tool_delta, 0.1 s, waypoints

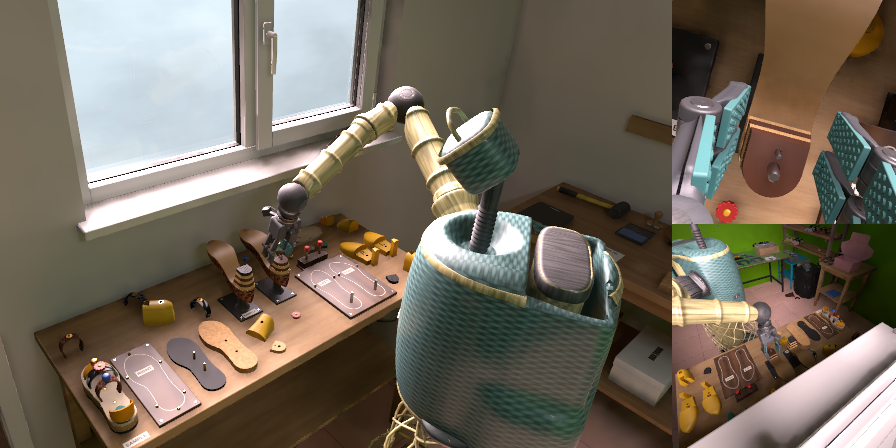R -114 991 1486, -19 96 22, 74 0 67, 57. Base. Camera 1151, 4 51 86, 100 -7 0

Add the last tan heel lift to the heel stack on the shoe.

R496489465500500500493 B500500501
